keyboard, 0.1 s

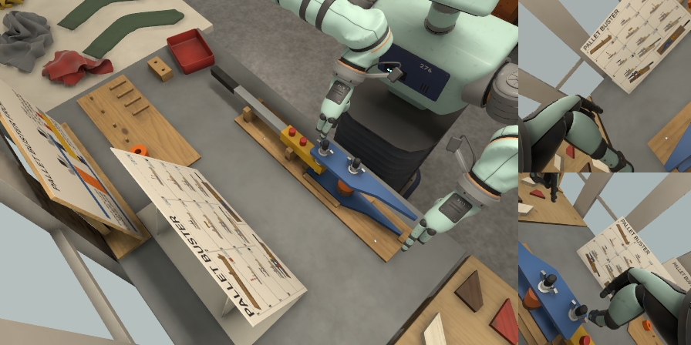R 142 614 451, -1 100 0, -62 -1 -78, 15, tips 13 20 105, 13 58 106, 5 36 63. L 295 626 225, 0 100 0, 75 0 66, 61, tips 13 11 103, 13 -89 104, 5 -37 62. Base. Camera 1669, -1 87 49, 100 1 0

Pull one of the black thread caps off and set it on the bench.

R> a1 L> a1 x1
